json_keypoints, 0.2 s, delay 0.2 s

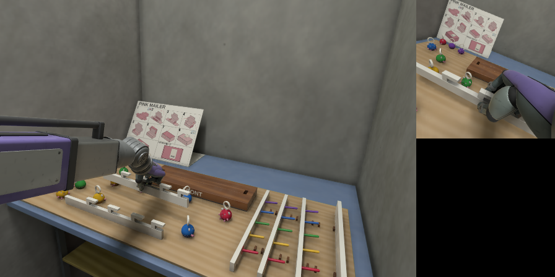R 730 147 89, 5 33 -94, 100 0 5, 8, tips 15 36 122, 23 60 122, 7 58 123, -8 29 65, -17 31 56. Base. Camera 145 -411 515, 84 45 -30, 49 -87 4
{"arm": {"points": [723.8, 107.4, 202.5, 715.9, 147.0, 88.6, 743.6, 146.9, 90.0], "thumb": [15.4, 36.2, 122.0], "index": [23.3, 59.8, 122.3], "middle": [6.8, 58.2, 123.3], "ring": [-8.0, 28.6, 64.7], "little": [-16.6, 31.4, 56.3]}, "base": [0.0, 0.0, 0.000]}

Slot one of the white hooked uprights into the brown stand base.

{"arm": {"points": [730.7, 134.0, 243.3, 742.7, 154.5, 125.2, 761.8, 158.6, 129.6], "thumb": [15.4, 46.3, 118.7], "index": [22.6, 57.0, 121.7], "middle": [6.1, 51.6, 120.5], "ring": [-8.1, 28.6, 62.6], "little": [-15.9, 31.5, 56.9]}}
